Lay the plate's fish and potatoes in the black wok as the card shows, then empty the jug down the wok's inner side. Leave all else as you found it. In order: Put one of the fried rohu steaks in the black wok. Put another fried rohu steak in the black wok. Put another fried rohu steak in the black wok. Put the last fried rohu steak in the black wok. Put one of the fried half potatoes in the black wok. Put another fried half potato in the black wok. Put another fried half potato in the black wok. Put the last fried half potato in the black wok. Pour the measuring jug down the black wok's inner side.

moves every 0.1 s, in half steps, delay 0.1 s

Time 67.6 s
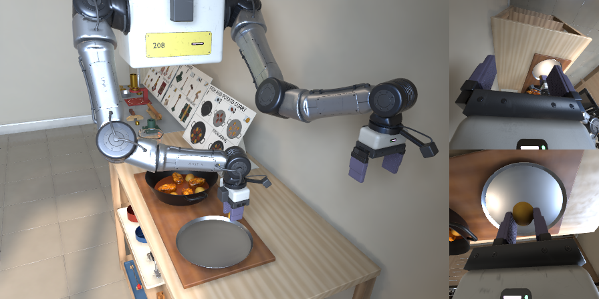C526 R515669475500600500544500410033e435607467 L590603430501600500410500457094e542580492

R496500506
R483490521500506500500
R465482544500514500500
R440482571500522500500
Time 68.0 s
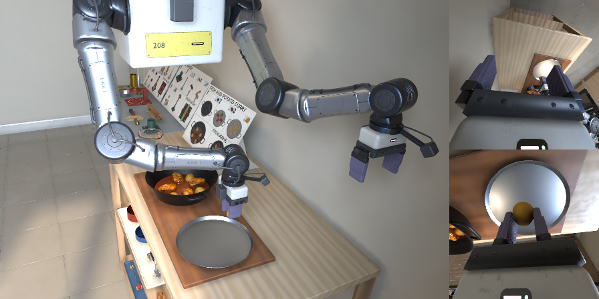C526 R512668479500600500541500409033e434607467 L590603430501600500410500457094e542580492

R423490592500526500500
R415496603501530502500
R414500605501532502500
R415502603500532500500
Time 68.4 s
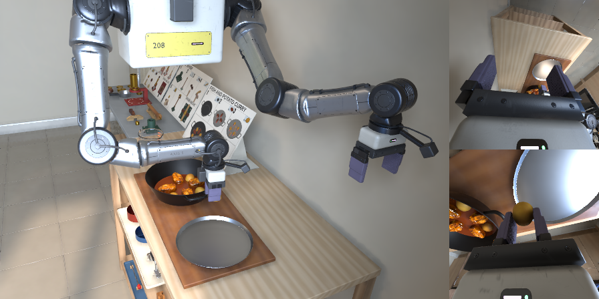C526 R497666498500600500522500403033e420614474 L590603430500600500410500457094e542580492

R413502603500532500500
R415500603501532502500e432522562
R415500603501532502500e432516564
R415502603500530500500
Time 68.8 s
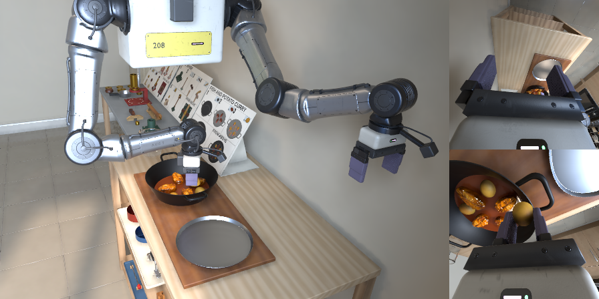C526 R479666519500600500499500400033e405620487 L590603430500600500410500457094e542580492

R413504603500530500500
R415512603500530500500
R421522596500530500500
R432542582500526500500e447494557
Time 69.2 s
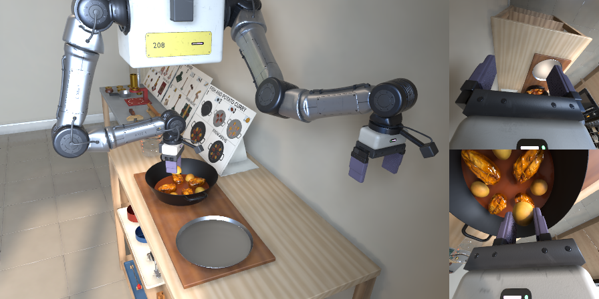C526 R461668540500600500477500403033e389622502 L590603430500600500410500457094e542580492

R448560563500520500500e464494541
R470570536500510500500e485496525
R486570517500504500500e500500513
R497562503
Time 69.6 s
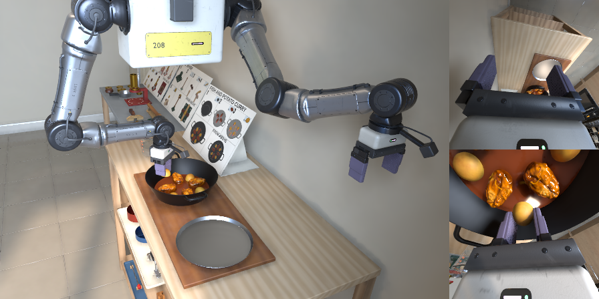C526 R451680552500600499465499406033e381620512 L590603430500600500410500457094e542580492

R500548500
R502532499
R501520497500500500510
R499508498500500500507
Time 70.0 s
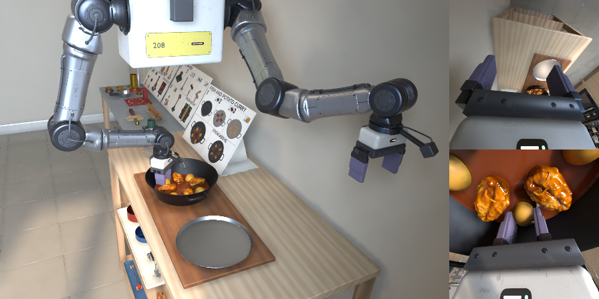C526 R451689552500600499465500406033e383621513 L590603430501600500410500457094e542580492

hold
R500502500
hold
hold
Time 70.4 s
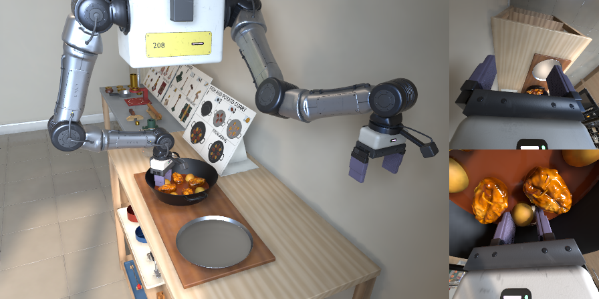C526 R451690552500600499465499406039e383621513 L590603430501600500410500457094e542580492

hold
L500500500
hold
hold
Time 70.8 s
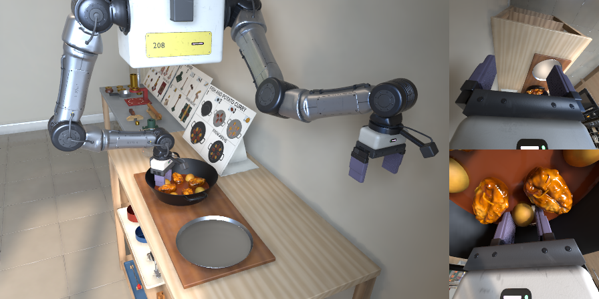C526 R451690552500600499465499406039e383621513 L590603430500600500410500457094e542580492

R499488503503500501500
R498472501
R499450498
R500432500
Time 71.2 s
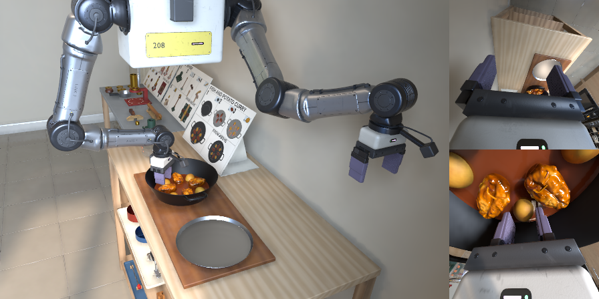C526 R451686552500600501465500406040e382621513 L590603430500600500410500457094e542580492

R498414510499502498500e487496501
R491408524499504498504e485494511
R476422553498508495500e477492537
R463442587496514491509e468488561
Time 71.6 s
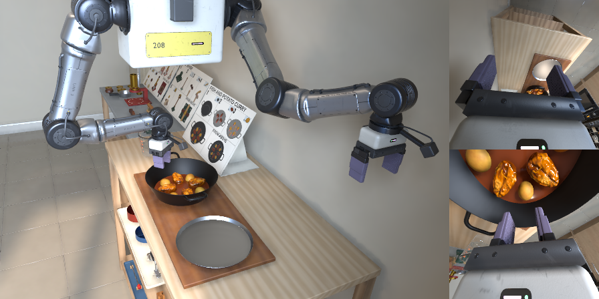C526 R450669555501600500463501407040e379620513 L590602429500600500410500457094e542580492

R453466609493516490500e464484576
R453484618495518489504e467480581
R450496622494518487500e471478581
R447498621492518488504e477474579
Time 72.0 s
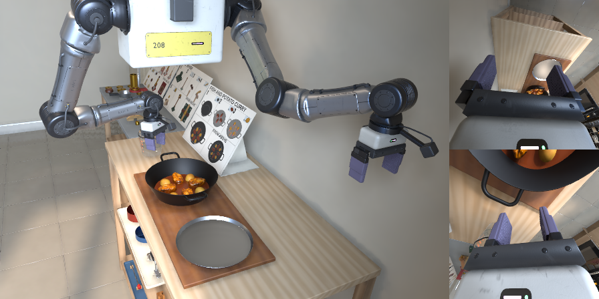C526 R441663578509600496452500412053e373617528 L590603430500600500410500457094e542580492

R447498621492518488500e484472580
R449498620492518488505e489472582
R449498620492518488500e496470583
R448498618493518490504e503468584
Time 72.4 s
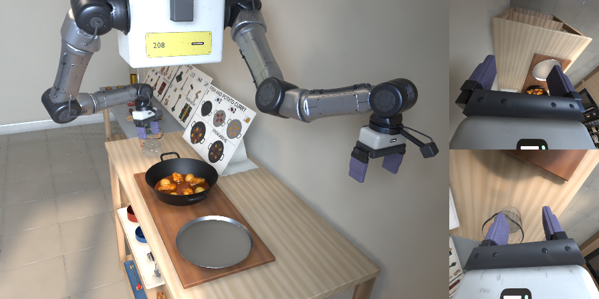C526 R430662603516598488441500419062e369611545 L590603430500600500410500457094e542580492

R449498620493518490500e513466586
R448500618491518491504e522462591
R449500614491518491500e531458591
R451504604494516492500e540458587
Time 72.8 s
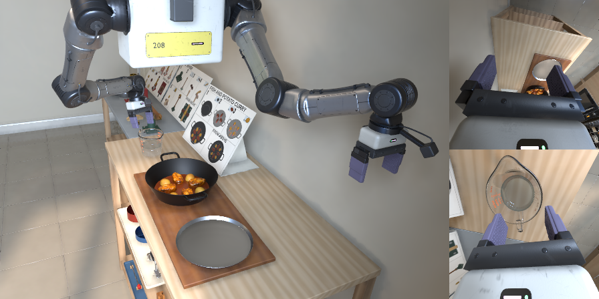C526 R419662628521595479431500428070e371604563 L590603430500600500410500457094e542580492

R462510575496510495500
R474512545
R486512517
hold
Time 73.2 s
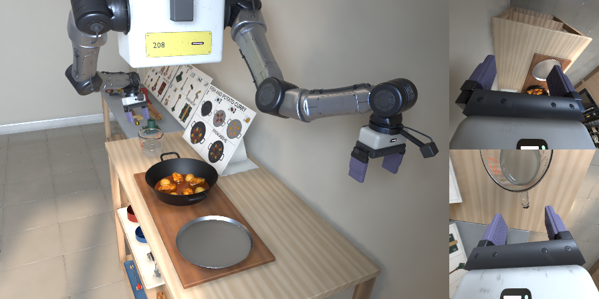C526 R412664642523594475427500432070e379597578 L590603430500600500410500457094e542580492

R500502500
R500500500
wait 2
R506522493500502500486
R511546486499502498471
